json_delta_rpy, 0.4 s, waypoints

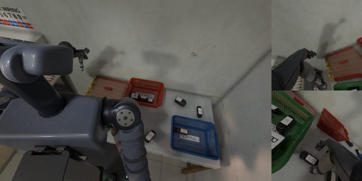R 220 -174 806, 0 0 -100, 94 -33 0, 66, tips 15 6 125, 24 87 126, 7 87 125, -10 40 66, -22 39 60. L 541 94 1167, 0 0 -100, -100 0 0, 96, tips 15 12 123, 21 -106 124, 4 -106 125, -13 -107 122, -28 -104 102. Base. Camera -150 -250 1780, 60 -2 -80, -1 -100 2

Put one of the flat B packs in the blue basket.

{"right": {"position": {"x": -1.4, "y": 2.3, "z": -29.6}, "rotation": {"roll": 0.0, "pitch": 0.0, "yaw": -1.5}, "grip": 0.55, "thumb": {"thumb_x": -0.9, "thumb_y": 7.4, "thumb_z": 0.0}, "index": {"index_x": 0.0, "index_y": -6.9, "index_z": 0.0}, "middle": {"middle_x": 0.0, "middle_y": -8.6, "middle_z": 0.0}, "ring": {"ring_x": -0.1, "ring_y": 0.0, "ring_z": -0.2}, "little": {"little_x": 0.4, "little_y": 0.5, "little_z": -0.4}}, "left": {"position": {"x": 0.0, "y": -0.2, "z": 0.0}}, "base": {"forward": 0.2, "left": 0.0, "turn_left": 0.0}}
